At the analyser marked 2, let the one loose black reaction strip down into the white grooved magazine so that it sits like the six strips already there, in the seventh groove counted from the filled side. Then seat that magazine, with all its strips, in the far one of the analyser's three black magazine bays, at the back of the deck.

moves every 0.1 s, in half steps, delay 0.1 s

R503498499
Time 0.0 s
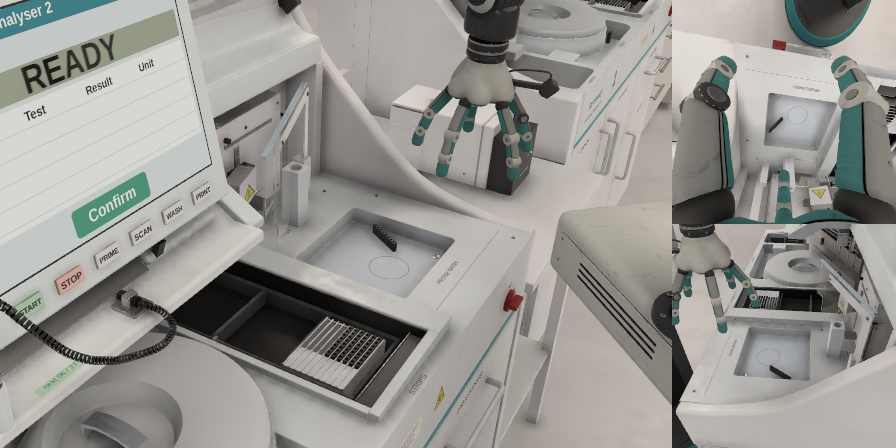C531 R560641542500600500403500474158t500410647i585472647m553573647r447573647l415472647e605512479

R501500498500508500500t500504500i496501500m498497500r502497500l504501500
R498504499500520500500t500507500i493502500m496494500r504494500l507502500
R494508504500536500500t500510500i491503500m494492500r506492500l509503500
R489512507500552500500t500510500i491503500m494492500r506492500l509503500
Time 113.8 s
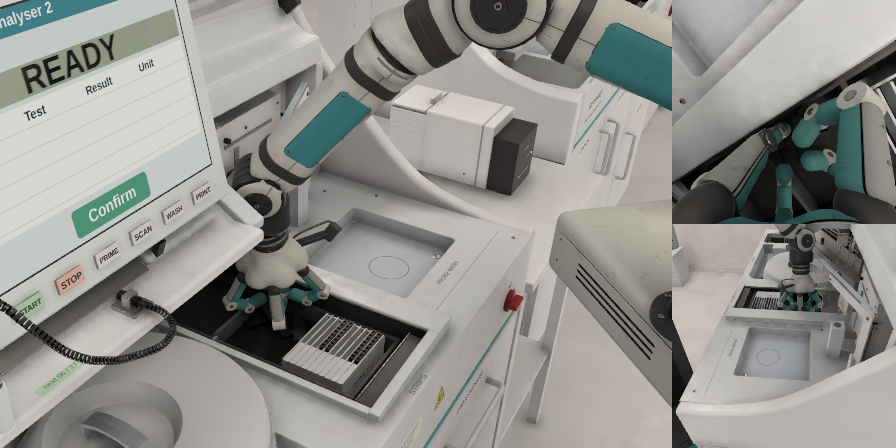C531 R486694507509597523450524417020t500500647i526492608m516522608r484522609l474492608e549560471

R495498483488504504500
R495498483488504504500
R497498484488504504500
R497500484489504507500
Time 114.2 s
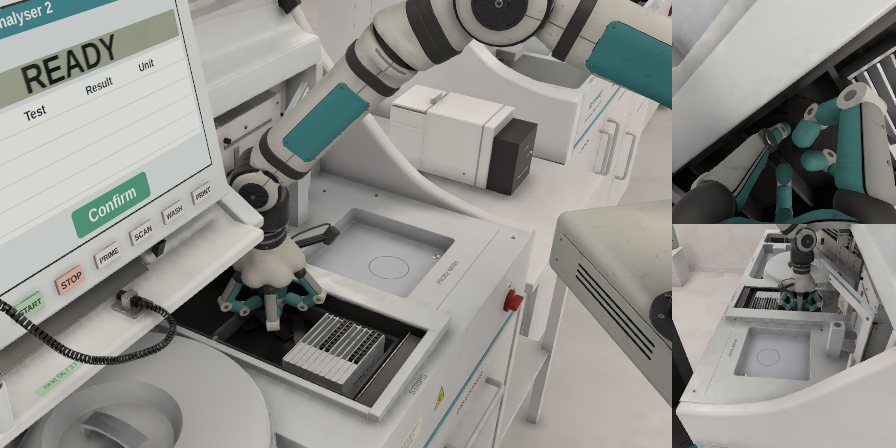C531 R485694503507599513448515416020t500500647i526492608m516522608r484522609l474492608e550560472

R497504484489504507500
R498504482492504506500
R498506482492504504500
R499506480495504502500t500499500
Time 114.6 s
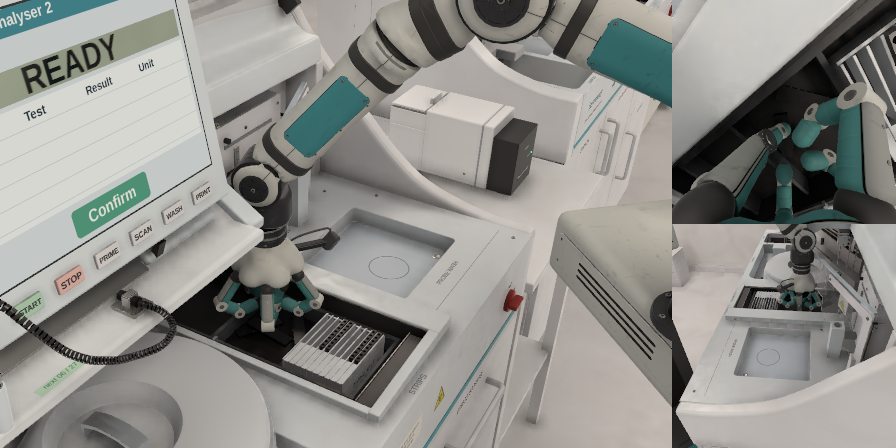C531 R483694500503600506445506417020t500500647i526492608m516522608r484522609l474492608e550559473

R499506480497502503500
R497504478495502502500
R499504480
R499504480497502501500t500497501
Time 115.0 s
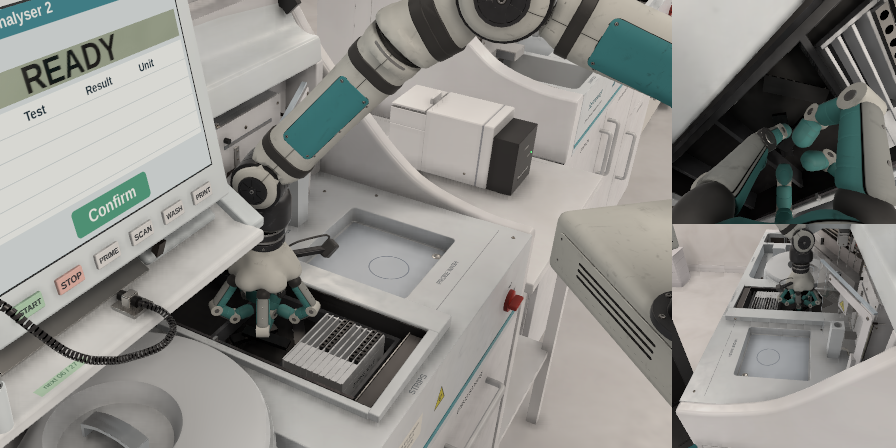C531 R482694496501600502443502418021t500501645i526492608m516522608r484522609l474492608e550559472

R499504480497504503500
R500504487497502501500
Rt500499501
hold
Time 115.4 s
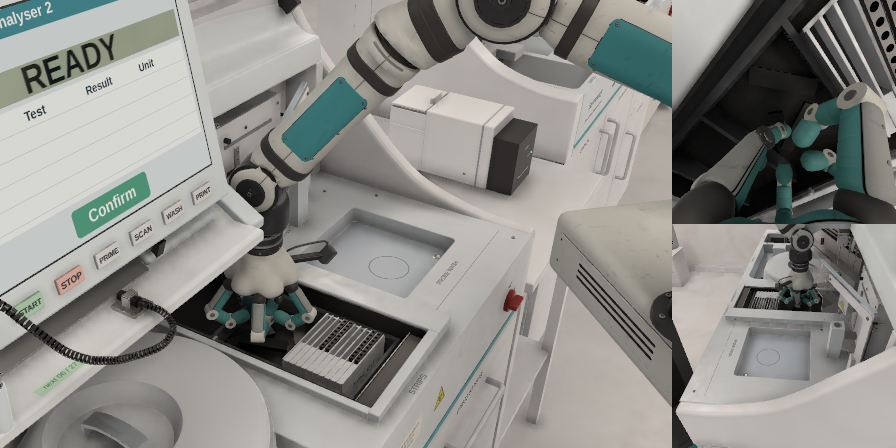C531 R481694493499600500441500419020t500501645i526492608m516522608r484522609l474492608e550559471

hold
Rt500498502
Rt500497502
R504492501t500496503
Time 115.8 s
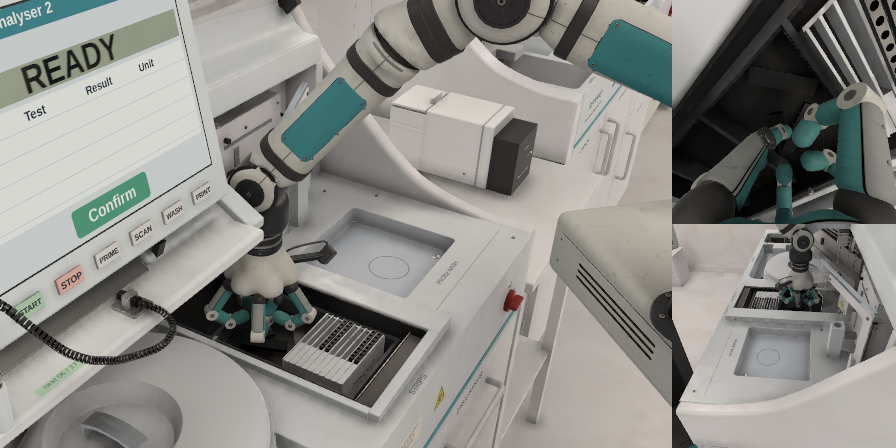C531 R481694493499600500441500419021t500502645i526492608m516522608r484522609l474492608e550559471

R505482504500502500500t500495503
R502476505500512500500
R501474504500524500500t500501499
R496472505500538500500
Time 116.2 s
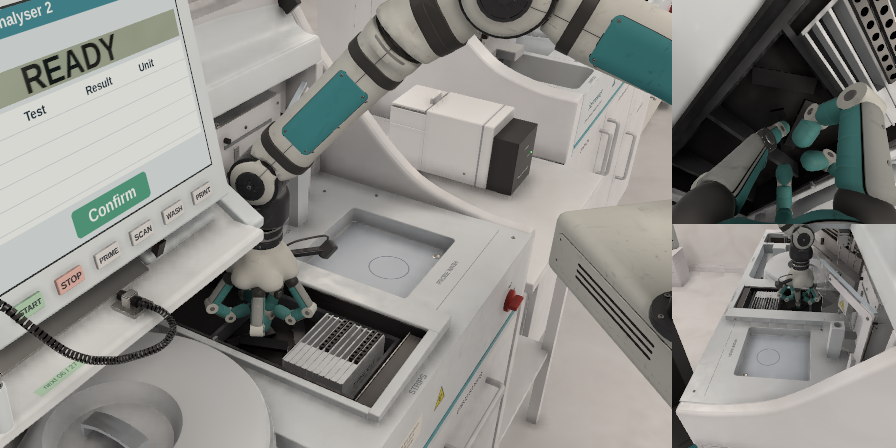C531 R481691494500600500438500422021t500498648i526492608m516522608r484522609l474492608e551557471

R494468504500548500500
R492466504500554500500
R492464506500554500500
R492466506500552500500
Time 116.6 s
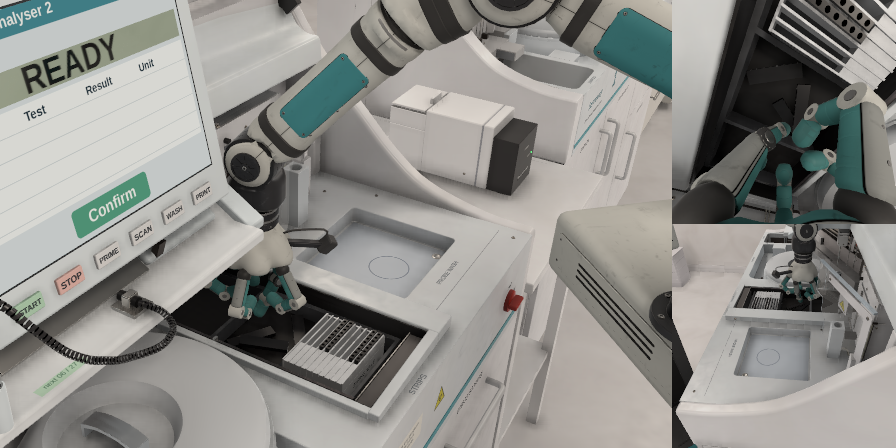C531 R479685495500600500415500448020t500500646i526492608m516522608r484522609l474492608e552554471

R492468504500552500500
R495472502500542500500
R497480501500530500500
R499488502500516500500
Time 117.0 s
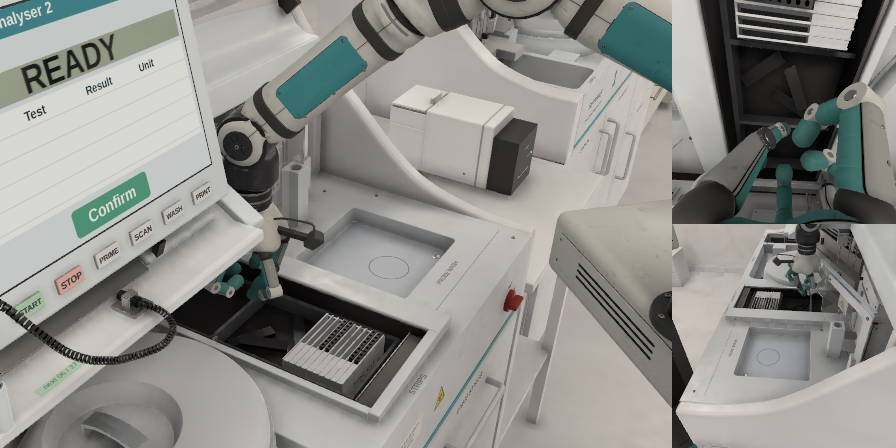C531 R477678496500600500402500483020t500500646i526492608m516522608r484522609l474492608e553551471

hold
hold
hold
R504510495499488502500
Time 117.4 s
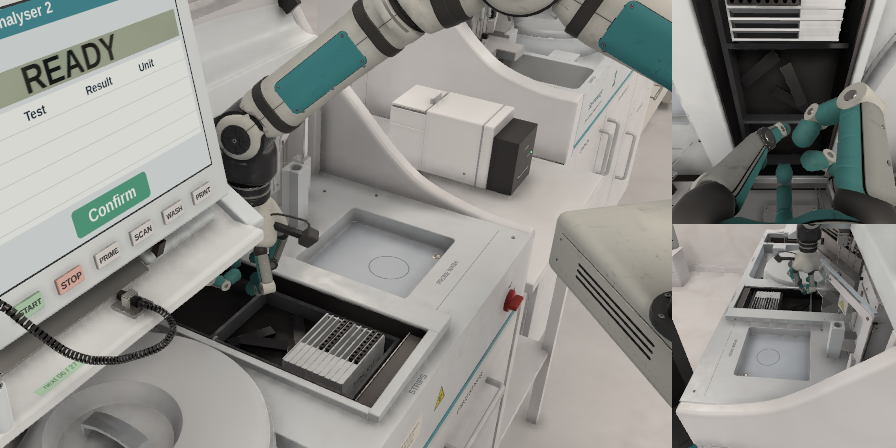C531 R476677497500600500401500490020t500500646i526492608m516522608r484522609l474492608e553551471

R505524493499474502500
R503536492497464501500
R502540494497460503500
R504538495497462503500
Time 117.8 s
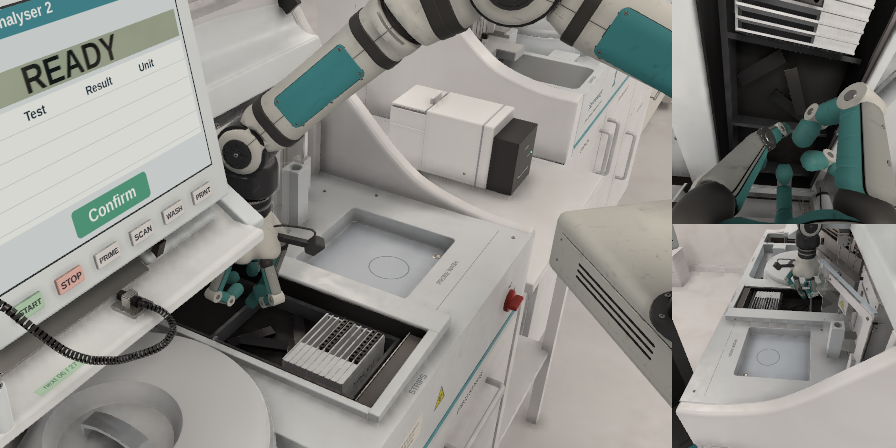C531 R476683496499600498405499469020t500500646i526492608m516522608r484522609l474492608e552554471

R505532493499466502500
R506524496499478502500
R503516497
R503514497
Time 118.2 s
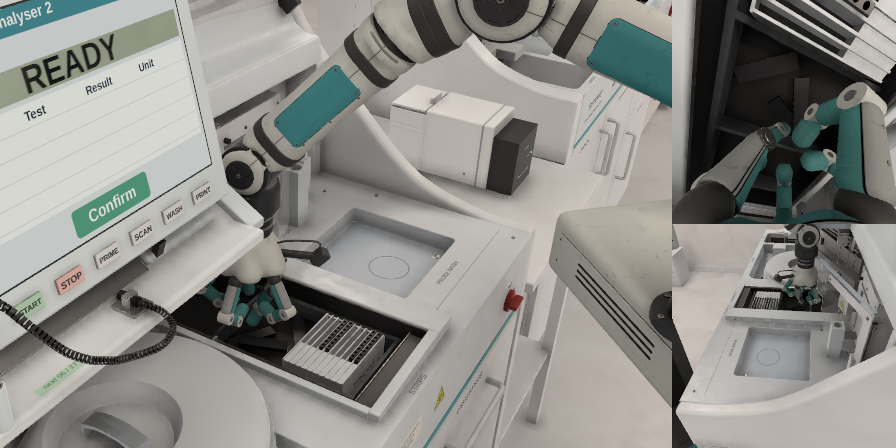C531 R477690495498600497413497450020t500500646i526492608m516522608r484522609l474492608e550559472

R502514494
R500506489499500502500
R501500485497500503500
R502496484
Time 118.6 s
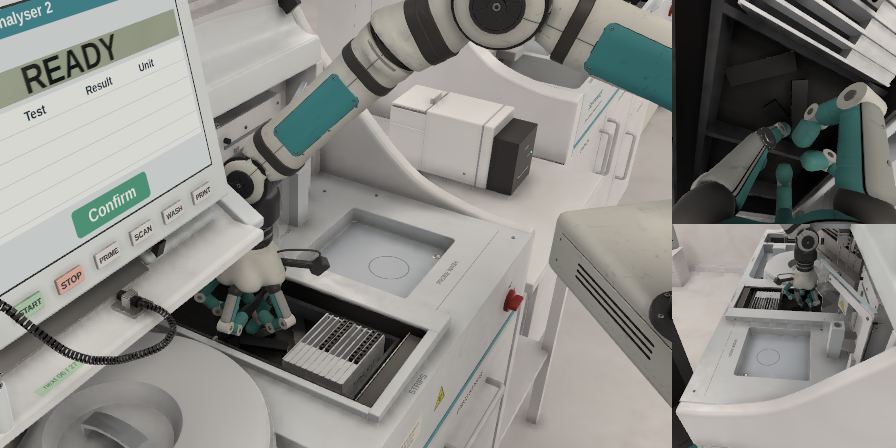C531 R477693493497600496414496450020t500500646i526492608m516522608r484522609l474492608e550561472

R501496485497500501500
R500498483495500502500
R500498483
hold
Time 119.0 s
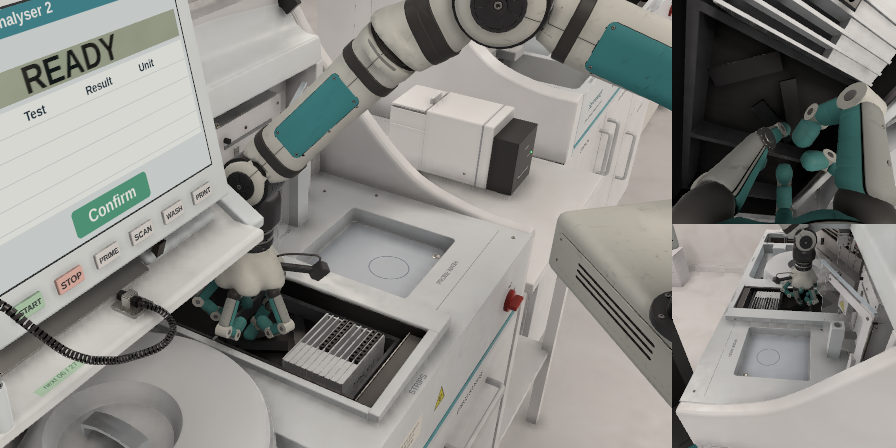C531 R476693490496600493414493450020t500500646i526492608m516522608r484522609l474492608e550560472

R503496497499500502500
R503498499
hold
hold
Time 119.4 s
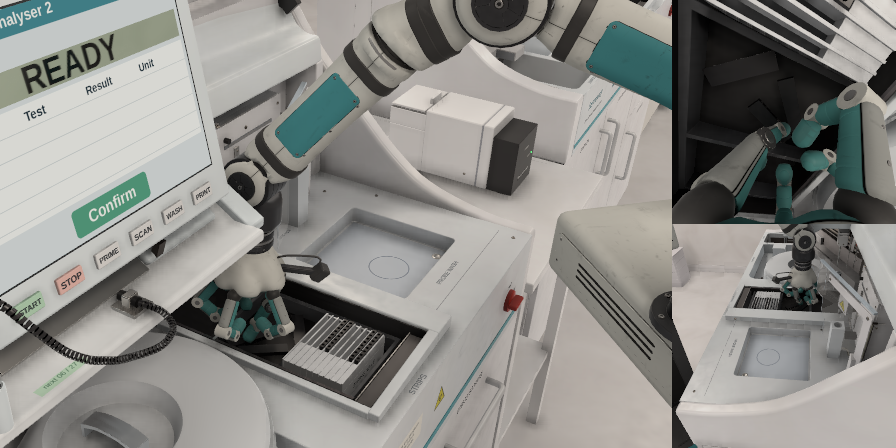C531 R476693489495600493414492450020t500500646i526492608m516522608r484522609l474492608e550560471

R506494506503500499500
R507494515506500496500
R507496517506500496500
R508500513505500498500
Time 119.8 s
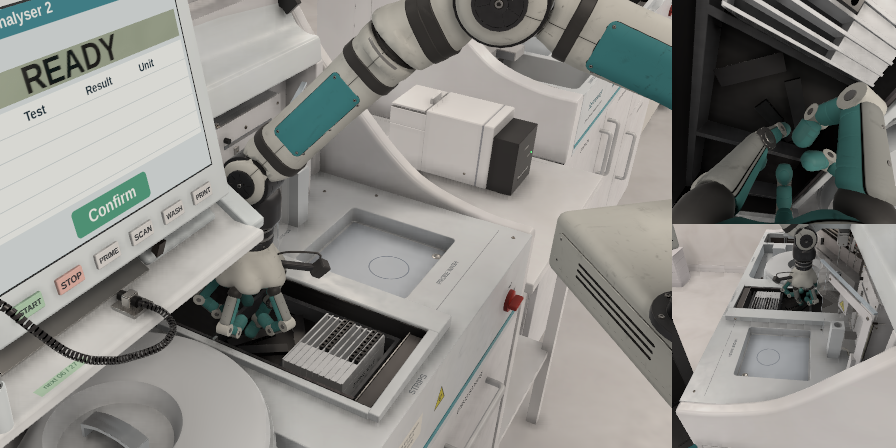C531 R477693492497600495413495450020t500500646i526492608m516522608r484522609l474492608e550560472

R506502506
R504506501
hold
R504500501
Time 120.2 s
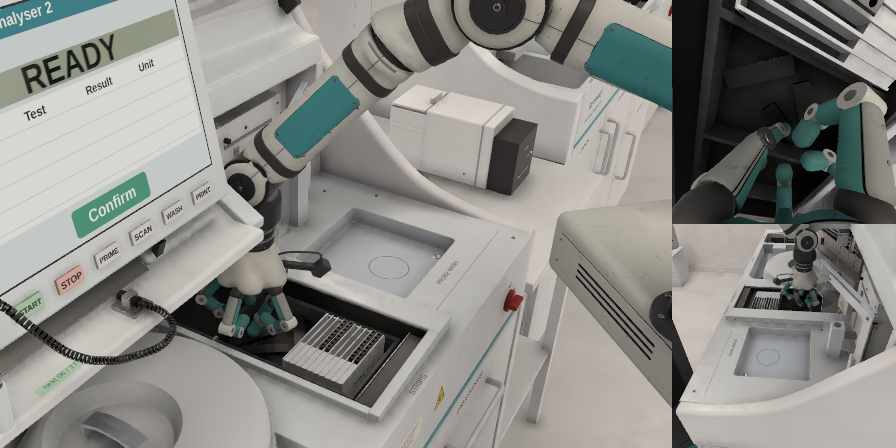C531 R477694493498600497414497450020t500500646i526492608m516522608r484522609l474492608e549561472

R506500506503500499500
R510498514508498496500t500499501
R512498519508498494500
R510498519508498496500
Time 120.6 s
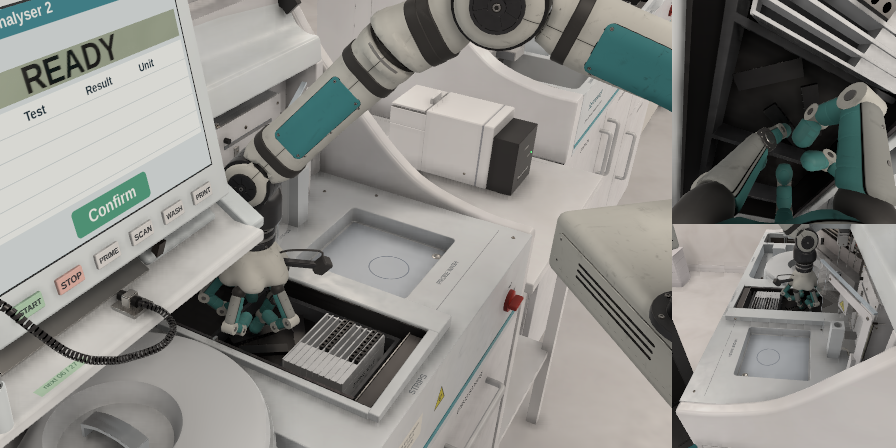C531 R478694496500600500414500449020t500501646i526492608m516522608r484522609l474492608e549561472

R510500519508498496500t500498501
R512500519508498496500
R512500519508498496500
R510498519508498496500t500497502
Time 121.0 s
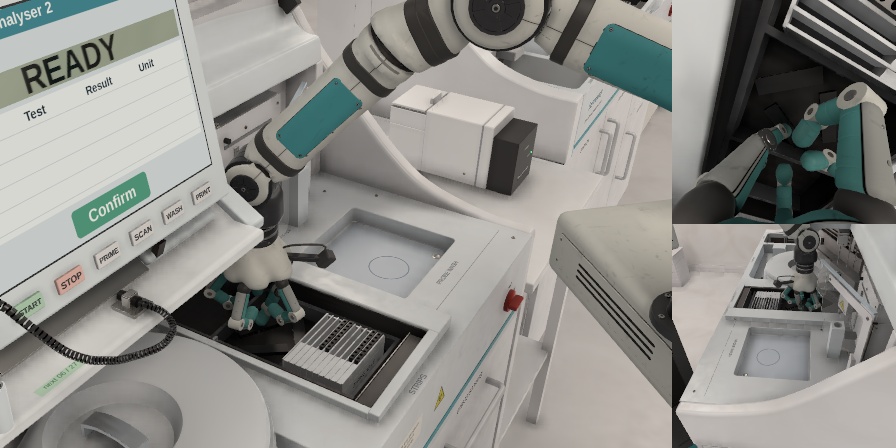C531 R480694501503600505415505448021t500501646i526492608m516522608r484522609l474492608e550561473

R510498519506498496500
R509500516506498496500t500497502
R507500509505500498500
hold
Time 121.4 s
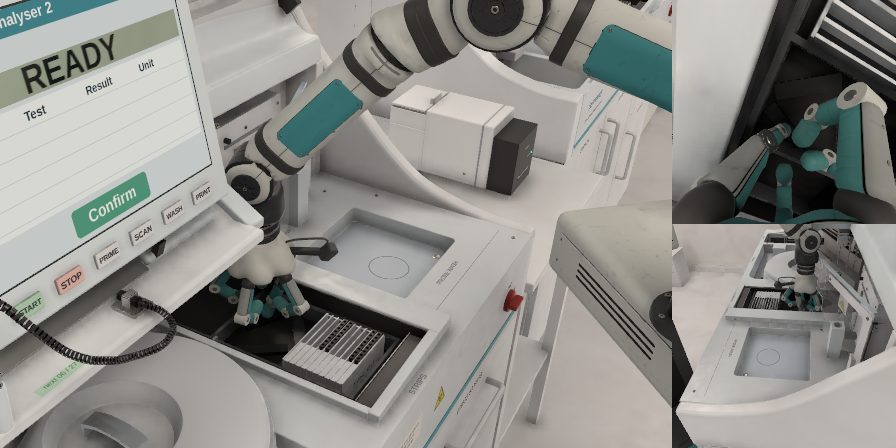C531 R482694505506599510416510447020t500501646i526492608m516522608r484522609l474492608e550562474

Rt500497502
Rt500496501
Rt500496502
R503490497
R503480497t500497501
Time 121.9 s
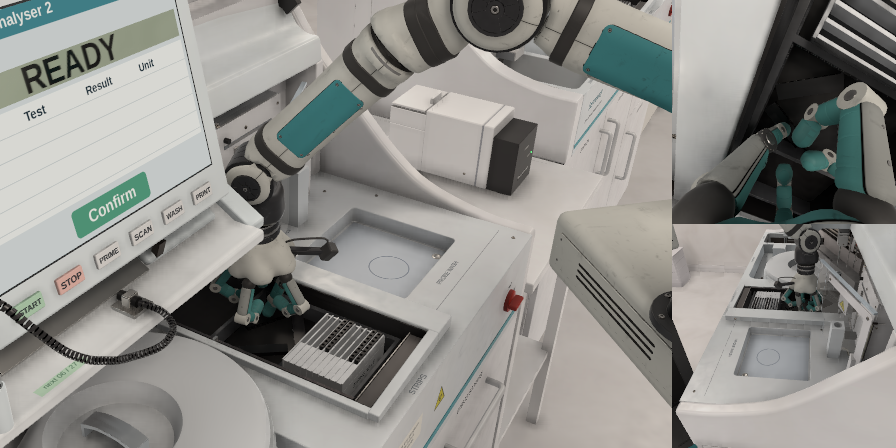C531 R482694505506599510415510448020t500500647i526492608m516522608r484522609l474492608e550562474

R498474493499506502500t500501499
R496472488497516503500t500503498
R490464481494528504500
R487458476491538507500
